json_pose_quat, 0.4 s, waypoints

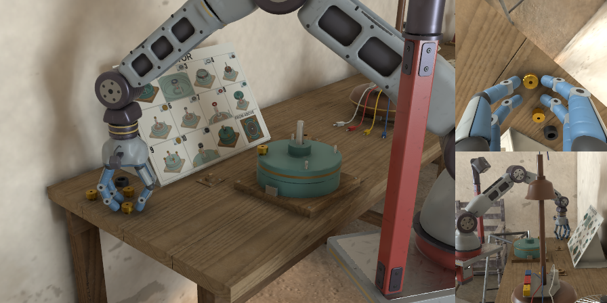R 655 564 19, 0 1 -100, 29 96 1, 33, tips 18 -24 146, 18 24 146, -18 23 147, -18 -23 147. Base. Camera -348 608 530, 90 -23 -38, -26 -97 0
{"arm": {"position": [0.655, 0.564, 0.019], "rotation": [0.001, 0.145, 0.989, 0.005], "gripper": 0.033, "thumb": [0.018, -0.024, 0.146], "index": [0.018, 0.024, 0.146], "middle": [-0.018, 0.023, 0.147], "ring": [-0.018, -0.023, 0.147]}, "base": [0.000, 0.000, 0.000]}

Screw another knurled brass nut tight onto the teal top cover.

{"arm": {"position": [0.656, 0.564, 0.019], "gripper": 0.005, "thumb": [0.018, -0.019, 0.147], "index": [0.018, 0.016, 0.146], "middle": [-0.018, 0.013, 0.147], "ring": [-0.018, -0.013, 0.147]}}
